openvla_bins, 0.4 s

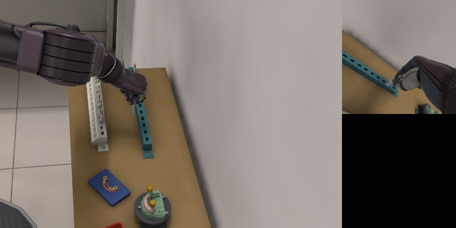R -93 -34 1142, -1 70 72, 99 -8 8, 0, tips 13 32 104, 15 44 106, 5 37 55, -8 34 50, -18 34 45. Base. Camera 908, 12 -70 -70

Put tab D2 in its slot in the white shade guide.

76 141 126 127 134 134 1 128 128 128 128 128 128 128 128 127 128 128 127 128 129 127 128 128 128
